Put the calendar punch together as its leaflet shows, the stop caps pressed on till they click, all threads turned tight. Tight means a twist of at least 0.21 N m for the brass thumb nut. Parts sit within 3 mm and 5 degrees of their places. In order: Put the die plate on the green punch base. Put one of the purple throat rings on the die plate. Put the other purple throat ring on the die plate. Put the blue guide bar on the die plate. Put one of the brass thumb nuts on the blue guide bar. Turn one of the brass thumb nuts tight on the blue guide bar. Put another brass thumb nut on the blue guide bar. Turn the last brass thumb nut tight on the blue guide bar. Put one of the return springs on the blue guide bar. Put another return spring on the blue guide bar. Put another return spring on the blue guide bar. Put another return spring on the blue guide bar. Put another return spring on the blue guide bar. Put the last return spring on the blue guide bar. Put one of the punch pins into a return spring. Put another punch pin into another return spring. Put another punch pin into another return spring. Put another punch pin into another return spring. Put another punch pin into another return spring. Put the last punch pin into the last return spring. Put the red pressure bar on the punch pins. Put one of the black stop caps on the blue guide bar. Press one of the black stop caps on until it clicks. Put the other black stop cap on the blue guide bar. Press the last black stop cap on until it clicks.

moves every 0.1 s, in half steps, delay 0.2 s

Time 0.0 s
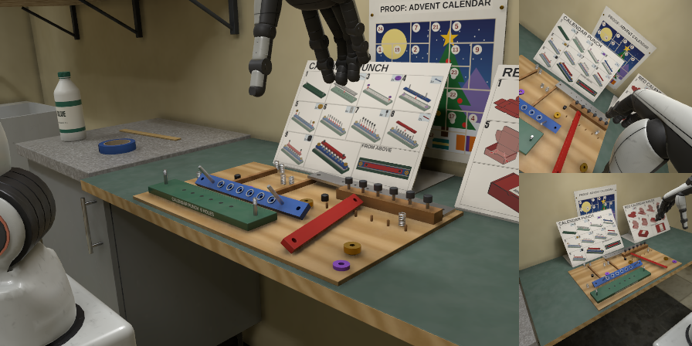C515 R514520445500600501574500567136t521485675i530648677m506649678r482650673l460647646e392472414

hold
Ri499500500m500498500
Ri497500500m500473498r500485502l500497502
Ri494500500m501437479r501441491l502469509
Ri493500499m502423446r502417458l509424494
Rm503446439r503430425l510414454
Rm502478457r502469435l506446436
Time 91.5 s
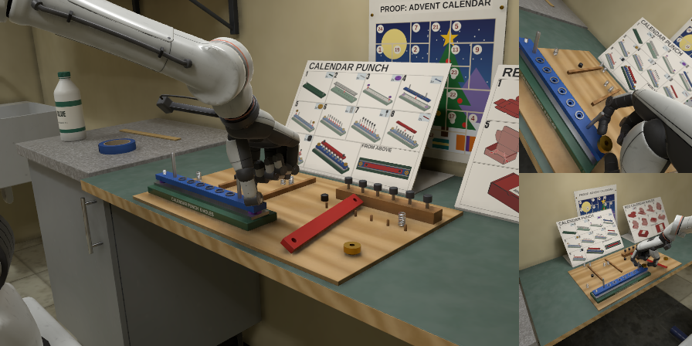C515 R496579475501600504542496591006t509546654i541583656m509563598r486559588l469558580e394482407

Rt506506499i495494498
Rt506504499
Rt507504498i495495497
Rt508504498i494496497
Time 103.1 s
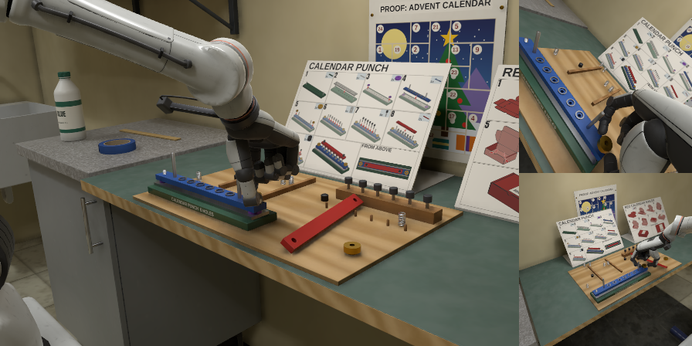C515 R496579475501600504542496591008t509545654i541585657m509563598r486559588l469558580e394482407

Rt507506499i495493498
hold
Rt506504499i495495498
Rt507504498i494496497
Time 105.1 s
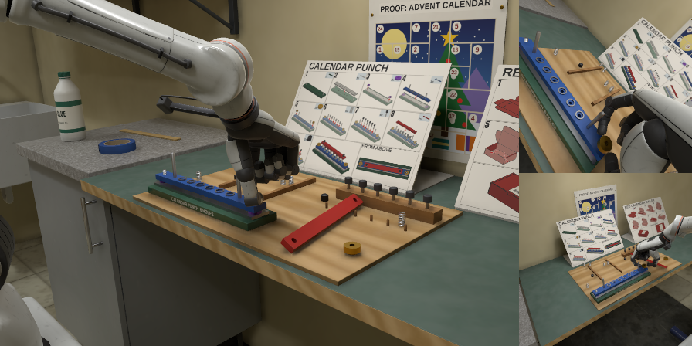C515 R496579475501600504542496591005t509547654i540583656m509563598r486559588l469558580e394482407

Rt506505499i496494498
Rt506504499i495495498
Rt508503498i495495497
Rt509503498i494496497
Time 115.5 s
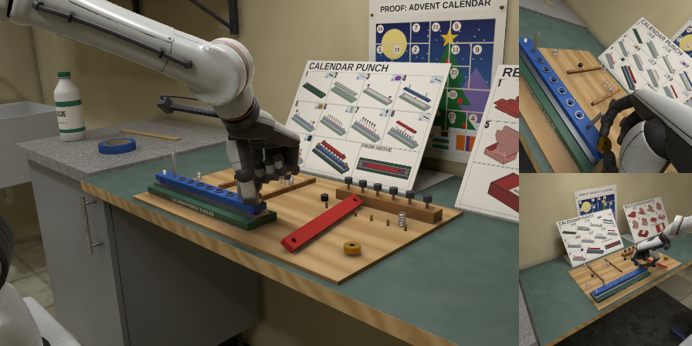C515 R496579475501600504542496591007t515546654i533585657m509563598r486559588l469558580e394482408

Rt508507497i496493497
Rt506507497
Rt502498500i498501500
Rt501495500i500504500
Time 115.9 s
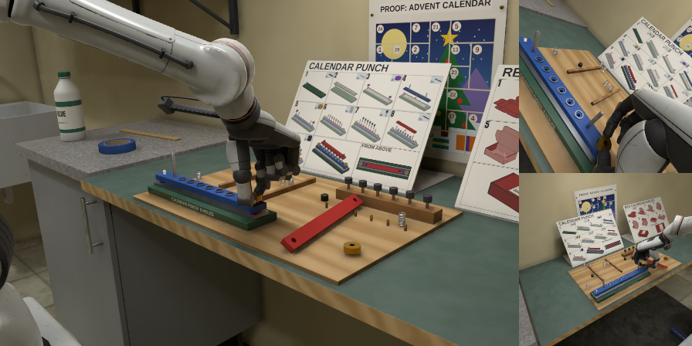C515 R496579475501600504542496591010t524544654i526586657m509563598r486559588l469558580e394482408

Rt499496500
R497500499t494498500i506502500
Rt488502500i511498500
Rt486505500i514495500
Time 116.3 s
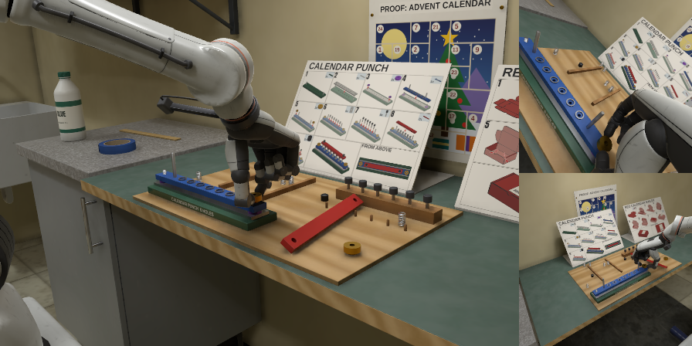C515 R496579475501600504542496591016t522540654i527590657m509563598r486559588l469558580e394482407

Rt490507499i510494499
Rt497507499i503494498
Rt503508499i497492498
Rt506509499i494491498
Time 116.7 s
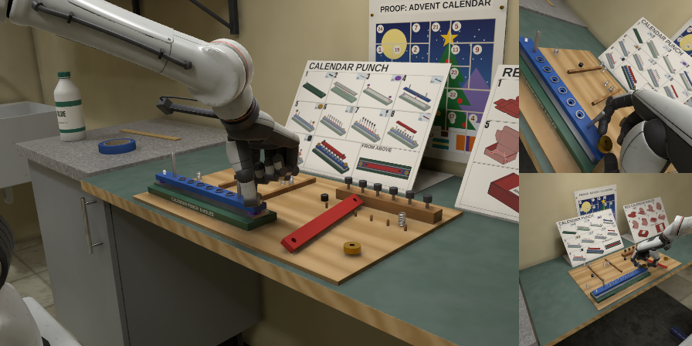C515 R496579475501600504542496591006t509546654i541584656m509563598r486559588l469558580e394482407

Rt506506499i495493498
Rt506505498i495494497
Rt507504498i495495497
Rt508504498i494495497
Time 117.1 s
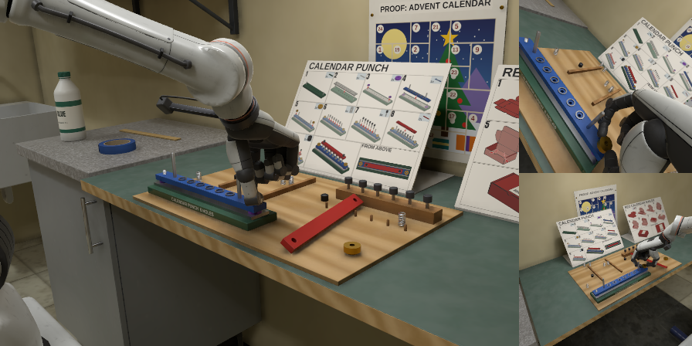C515 R496579475502600504542496591002t511549654i538582657m509563598r486559588l469558580e394482407

Rt509504498i494495497
Rt509505497i494495496
Rt509506497i494494496
Rt508506497i495494496
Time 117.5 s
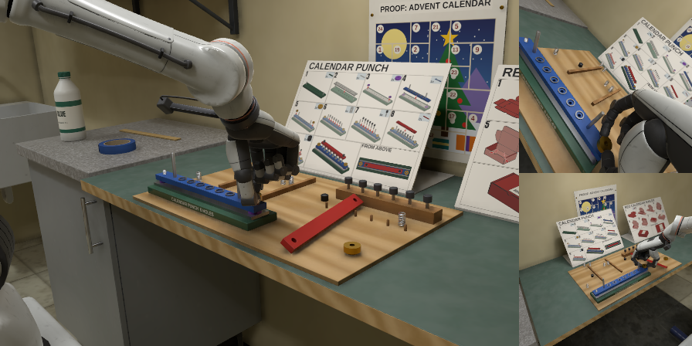C515 R496579475501600504542496591007t518545655i532585657m509563598r486559588l469558580e394482408

Rt507507497i497493497
Rt503499500i498500500
Rt501496500i499504500
Rt500495500
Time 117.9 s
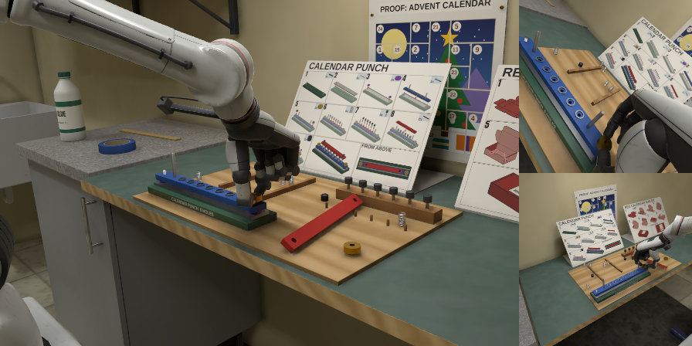C515 R496579475501600504542496591010t524544654i525586657m509563598r486559588l469558580e394482408

Rt497497499i504503499
Rt491500500i510500500
Rt486504500i513496500
Rt487506500i512494500
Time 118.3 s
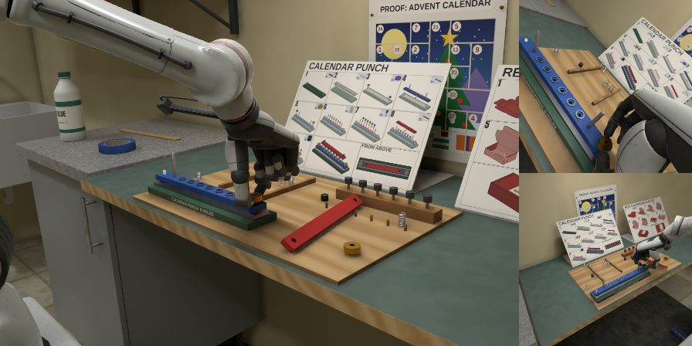C515 R496579475501600504542496591016t522540654i528590656m509563598r486559588l469558580e394482407

Rt494507500i506494499
Rt501508499i500493498
Rt505509498i495491497
Rt507506499i495492498
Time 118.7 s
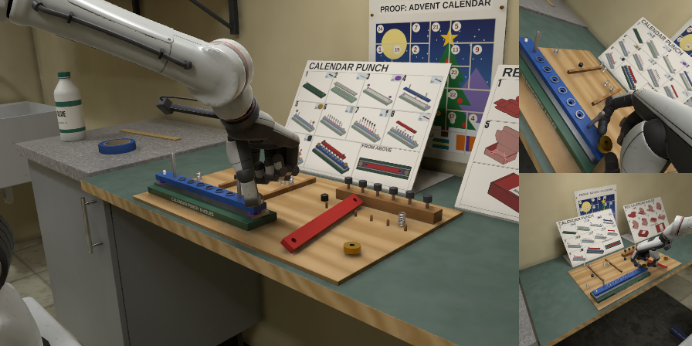C515 R496579475501600504542496591004t509548654i541583656m509563598r486559588l469558580e394482407

Ri495494498
Rt506504499i495495498
Rt507504498i494496497
Rt508504498i494496497
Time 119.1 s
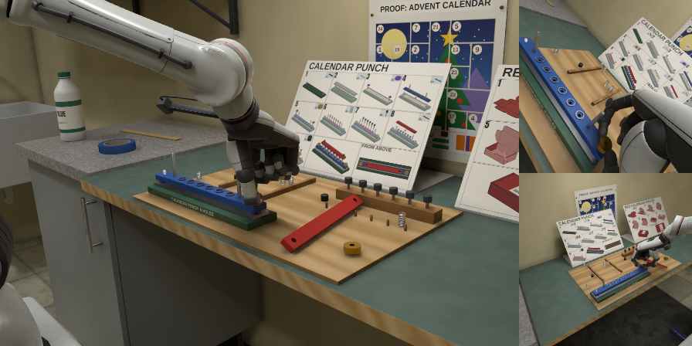C515 R496579475501600504542496591003t512548655i538582657m509563598r486559588l469558580e394482407

Rt509504497i494495496
Rt509505497i494495497
Rt509506497i495494497
Rt508506497i496494497
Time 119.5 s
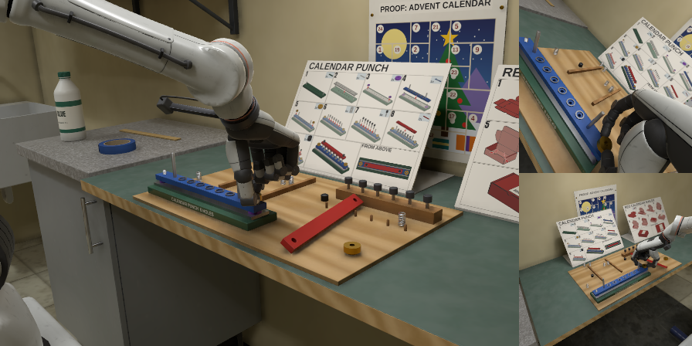C515 R496579475501600504542496591007t517546655i532585657m509563598r486559588l469558580e394482407

Rt504499500i497500500
Rt502497500i498502500
Rt501495500i500505500
Rt499496499i502503499
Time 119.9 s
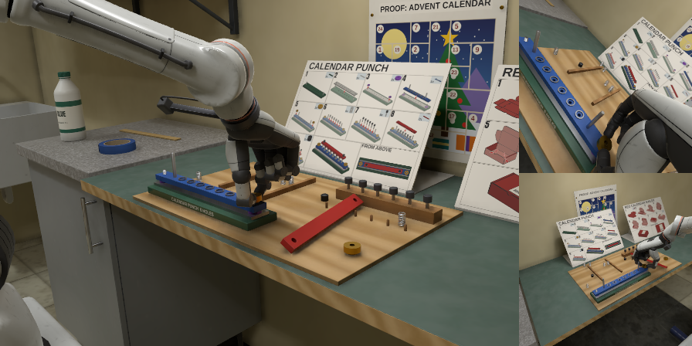C515 R496579475501600504542496591011t523543655i525587657m509563598r486559588l469558580e394482408

Rt493499499i507501499
Rt488503500i512497500
Rt486506500i513495500
Rt491506500i509494500
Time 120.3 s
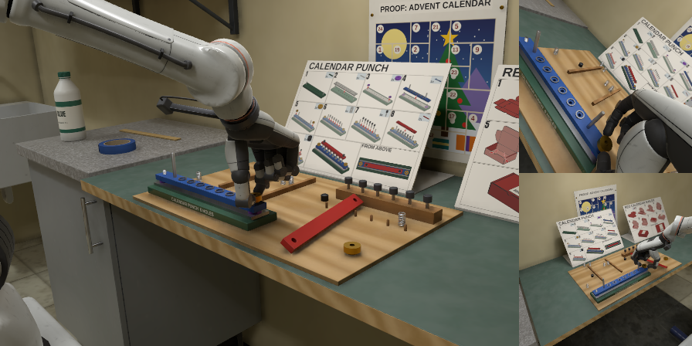C515 R496579475501600504542496591016t520540654i530590656m509563598r486559588l469558580e394482407

Rt498507500i502493499
Rt504509499i496492498
Rt506509498i494491497
Rt506505499i495494498
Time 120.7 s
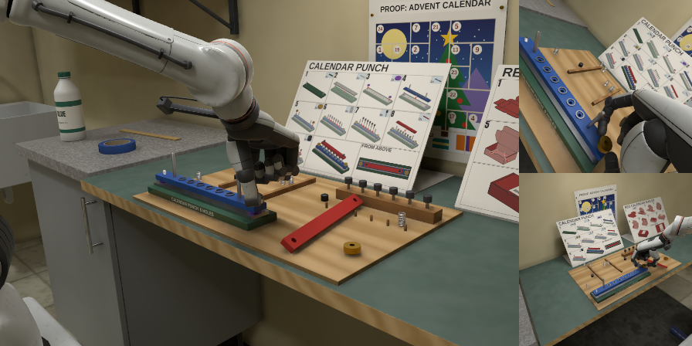C515 R496579475501600504542496591002t510549654i540581656m509563598r486559588l469558580e394482407

Rt506504499
Rt507504498i495495497
Rt508504498i495496497
Rt509504497i494496496
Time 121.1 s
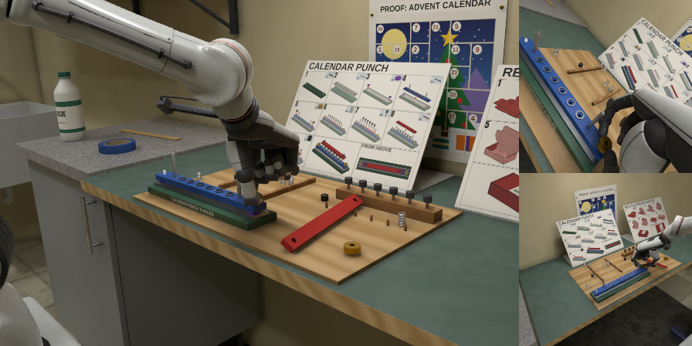C515 R496579475502600504542496591003t512548655i537582657m509563598r486559588l469558580e394482407

Rt510504497i494495496
Rt510505497i494495497
Rt509506497i495494497
hold
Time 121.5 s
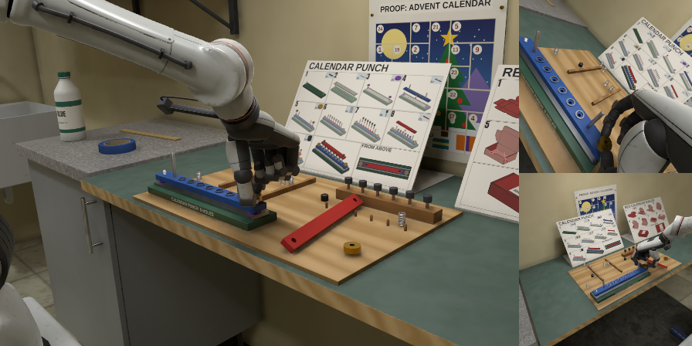C515 R496579475501600504542496591008t520545654i530585657m509563598r486559588l469558580e394482408

Rt503498500i498501500
Rt501496500i499504500
Rt500495500i500504500
Rt495497500i505502500
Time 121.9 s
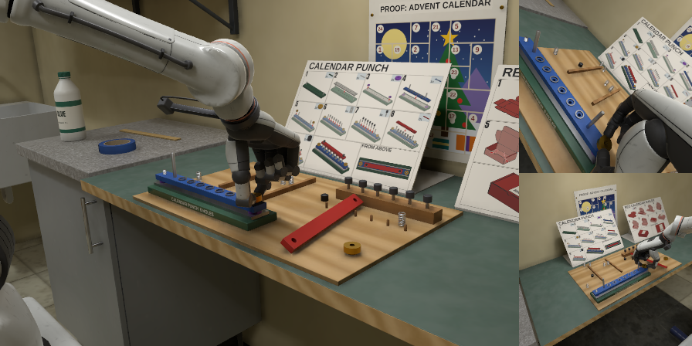C515 R496579475501600504542496591011t524543654i526587657m509563598r486559588l469558580e394482408

Rt489501500i510499500
Rt485505500i513496500
Rt488506500i511494500
Rt495507499i504494499
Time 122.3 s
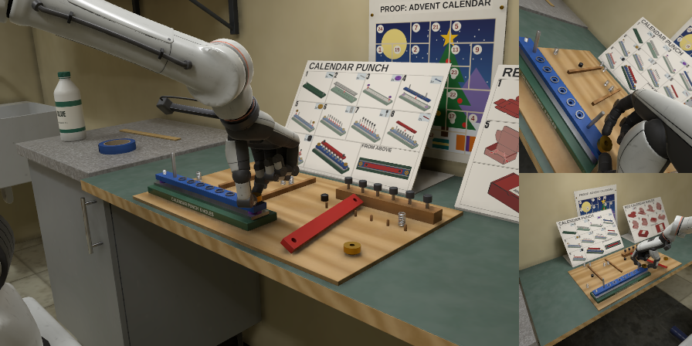C515 R496579475501600504542496591013t514541654i536588657m509563598r486559588l469558580e394482407

Rt502508499i498492498
Rt506509498i495491497
Rt507506499
Ri496495498
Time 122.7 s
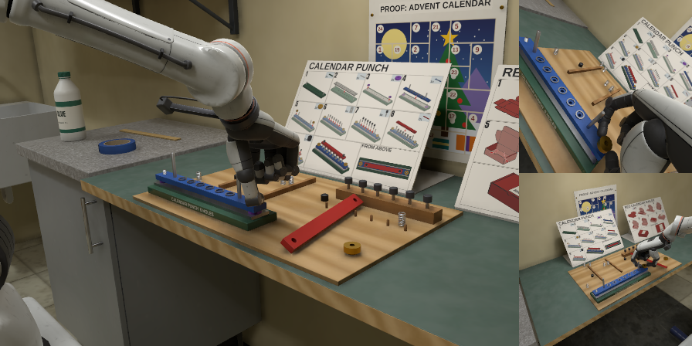C515 R496579475501600504542496591002t510549654i539581656m509563598r486559588l469558580e394482407

Rt507504498i495495497
Rt508503498i494496497
Rt509503498i494496497
Rt510504498i494495497
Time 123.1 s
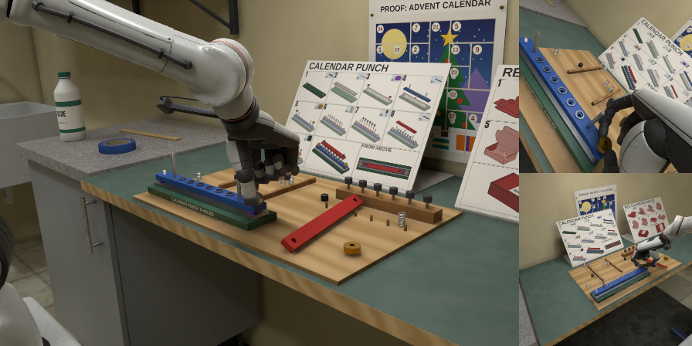C515 R496579475501600504542496591003t512549654i537582657m509563598r486559588l469558580e394482407

Rt509505498i494495497
Rt509506497i495494496
Rt508506497i496494496
Rt504499499i497500499
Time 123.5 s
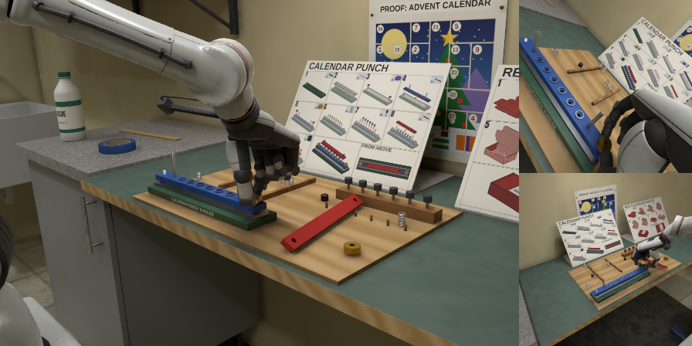C515 R496579475501600504542496591008t519545654i529586657m509563598r486559588l469558580e394482408

Rt502497500i499503500
Rt501495500i500504500
Rt498497500i503503499
Rt492499500i508500500
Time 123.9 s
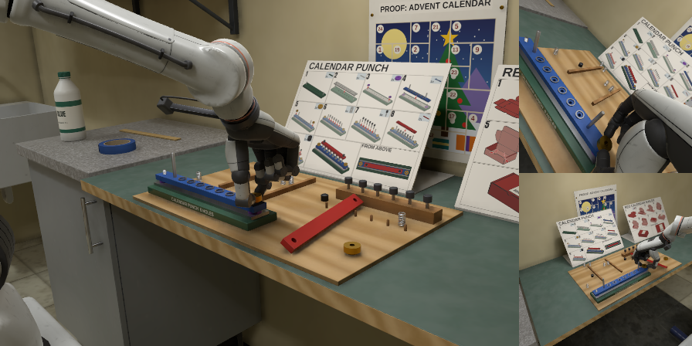C515 R496579475501600504542496591013t524542654i525588657m509563598r486559588l469558580e394482408

Rt487503500i513497500
Rt486506500i513494500
Rt492507500i507494500
Rt499508500i500493499
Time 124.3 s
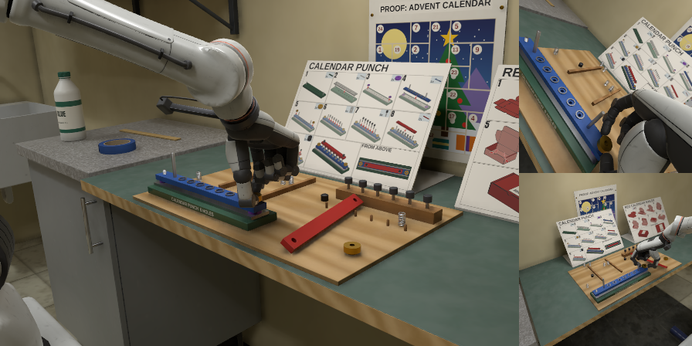C515 R496579475501600504542496591011t511543654i539587657m509563598r486559588l469558580e394482407

Rt505509499i495492498
Rt506509498i495492497
Rt506505498
Rt507504498i496495497
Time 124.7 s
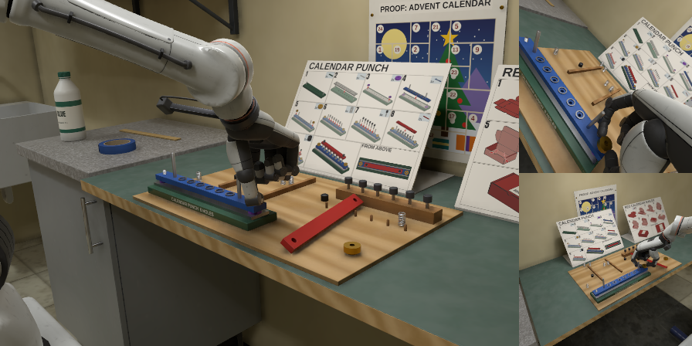C515 R496579475501600504542496591001t510550654i539581656m509563598r486559588l469558580e394482407

Rt508503498i495495497
Rt509503498i494496497
Rt509504498i493496497
Rt509504497i493495496
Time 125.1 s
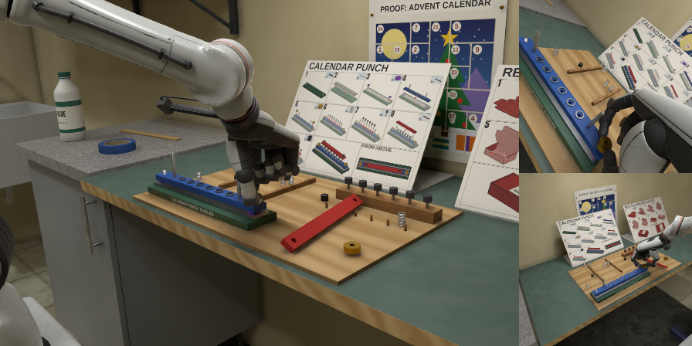C515 R496579475501600504542496591005t514547654i536583657m509563598r486559588l469558580e394482408

Rt509505497i494494497
Rt509506497i496494497
hold
Rt503498500i499502500
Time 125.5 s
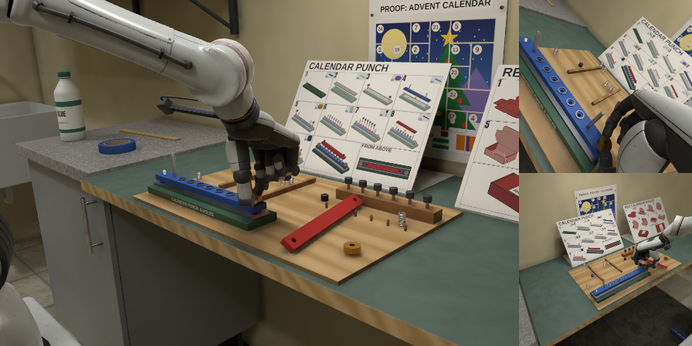C515 R496579475501600504542496591009t521544654i528586657m509563598r486559588l469558580e394482408

Rt501496500i499505500
Rt499496500i501504500
Rt494498500i505502500
Rt488502500i511498500
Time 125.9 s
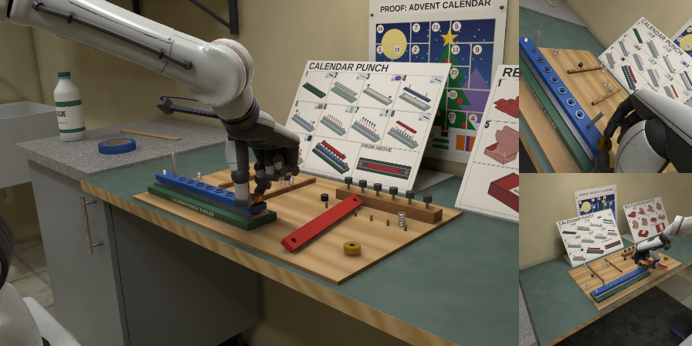C515 R496579475501600504542496591015t524540654i526590657m509563598r486559588l469558580e394482407

Rt486505500i513495500
Rt490506500i510494499
Rt496507499i503493498
Rt503508499i497492498
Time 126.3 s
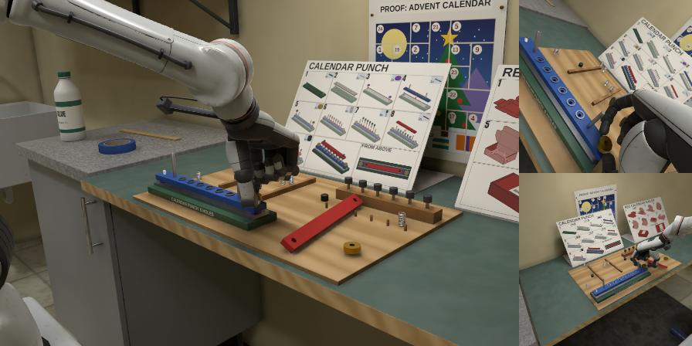C515 R496579475501600504542496591011t511543654i539587657m509563598r486559588l469558580e394482407

Rt506509498i495491497
Rt507506499
Rt506504499i496495498
Rt507504498i495495497
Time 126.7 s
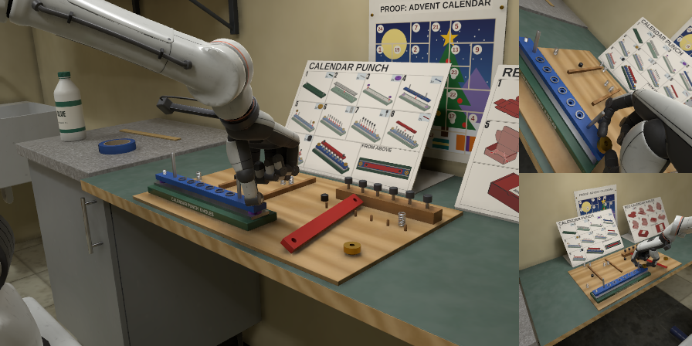C515 R496579475501600504542496591001t511550654i539581656m509563598r486559588l469558580e394482407

Rt508503498i494496497
Rt509503498i493496497
Rt510504498i493495497
Rt510505498i494495497
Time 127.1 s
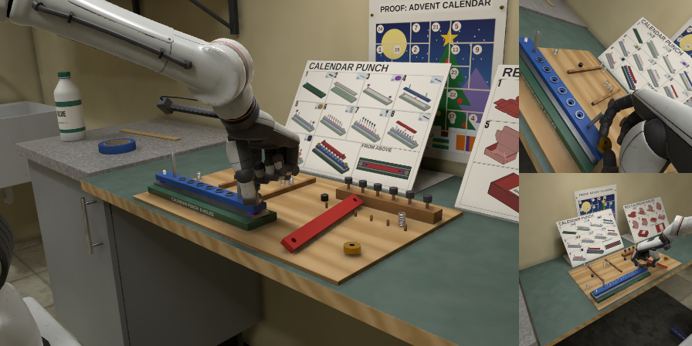C515 R496579475501600504542496591005t514547654i535583657m509563598r486559588l469558580e394482407

Rt509506497i495494497
Rt508507497
Rt503499499i498500499
Rt502496500i500504500
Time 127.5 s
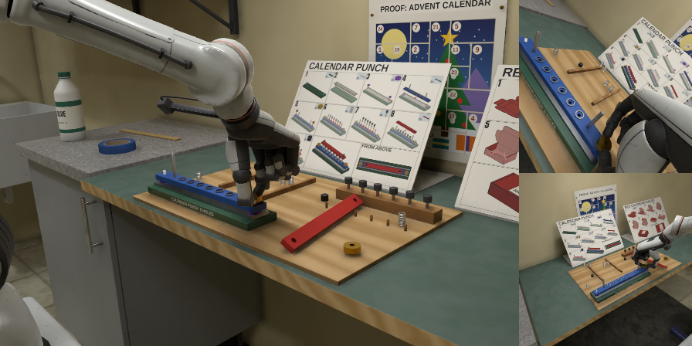C515 R496579475501600504542496591009t522544654i527586657m509563598r486559588l469558580e394482407

Rt500495500
Rt497497500i504503500
Rt490500500i509500500
R500500500t486504500i513496500
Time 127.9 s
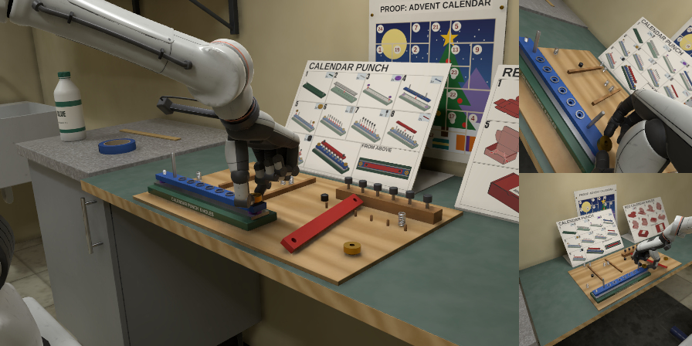C515 R496579475501600504542496591015t524540654i526590657m509563598r486559588l469558580e394482407

Rt487506500i512494500
Rt494507500i506493499
Rt501508499i499493498
Rt506509498i495491497
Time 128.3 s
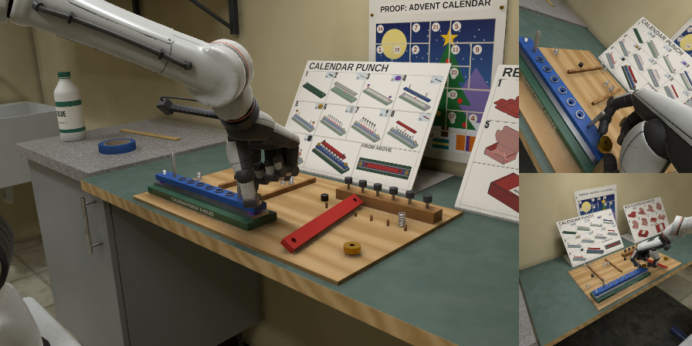C515 R496580475501600504542496591009t509544654i541585657m509563598r486559588l469558580e394482408

Rt507507499i495493498
Rt506505499i496495498
Rt506504498i495495497
Rt507504498i494496497
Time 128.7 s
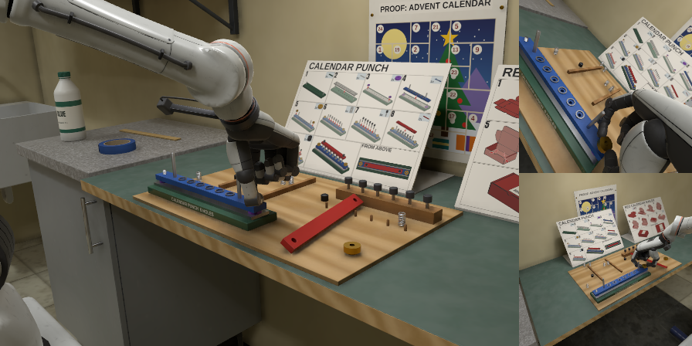C515 R496579475501600504542496591002t511549654i539581656m509563598r486559588l469558580e394482408

Rt509504498i494496497
Rt510504498i494496497
Rt510505497i494495497
Rt509506497i494494497
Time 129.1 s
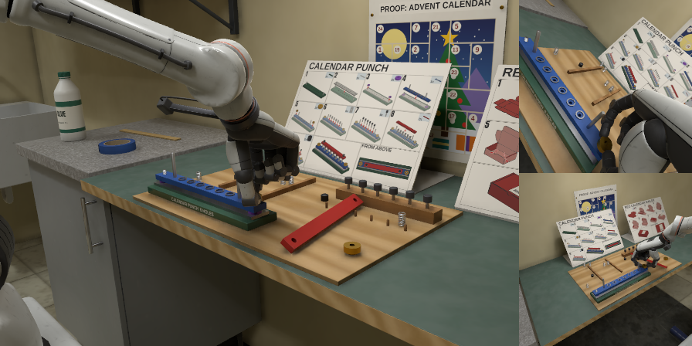C515 R496579475502600504542496591007t516546655i533584657m509563598r486559588l469558580e394482408

Rt508507497
Rt504500499i497500499
Rt502498499i499503499
Rt501496499i500505499
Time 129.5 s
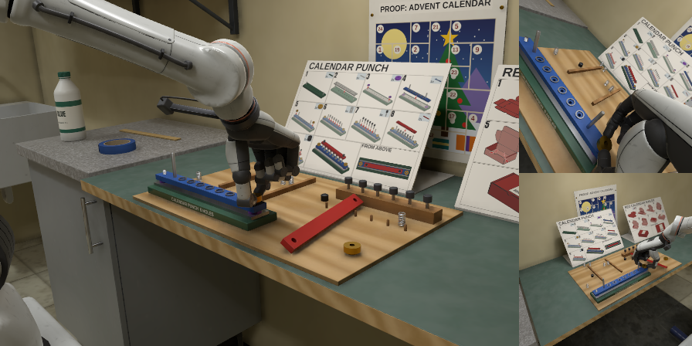C515 R496579475501600504542496591010t523543655i526586657m509563598r486559588l469558580e394482408

Rt499497500i502503500
Rt493499500i507501500
Rt488503500i512497500
Rt486506500i513494500
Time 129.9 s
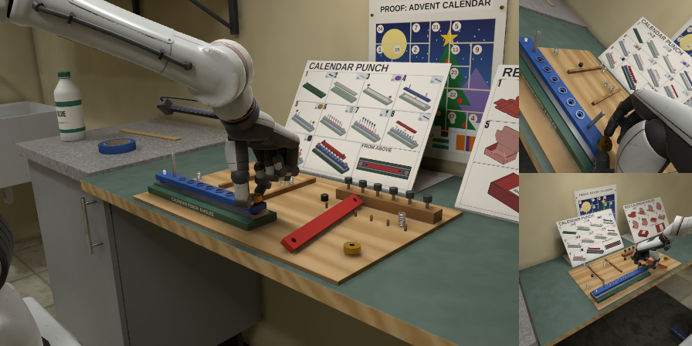C515 R496580475501600504542496591016t522540654i528590656m509563598r486559588l469558580e394482408

Rt491506500i509494500
Rt498507499i502493499
Rt504508499i496492498
Rt506509498i494491497
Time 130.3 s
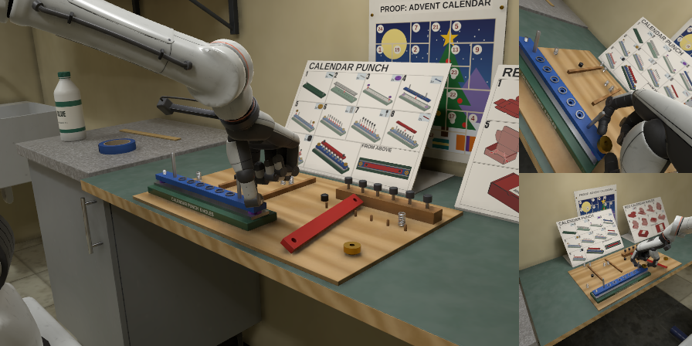C515 R496580475501600504542496591007t508546654i541584656m509563598r486559588l469558580e394482408

Rt506505499i495494498
Rt506504499
Rt507504498i495496497
Rt508504498i494496497
